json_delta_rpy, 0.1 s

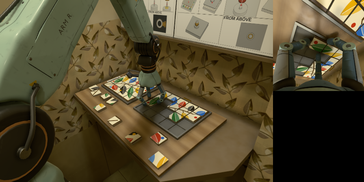R 512 59 842, 7 3 -100, 94 -33 5, 54, tips 0 -35 146, 31 17 146, -30 17 146. Base. Camera -68 -288 1294, 70 50 -51, 54 -84 -9

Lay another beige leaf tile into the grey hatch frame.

{"arm": {"position": {"x": -2.5, "y": 4.4, "z": 6.4}, "grip": 0.40, "index": {"index_x": 0.4, "index_y": 0.8, "index_z": 1.1}}}
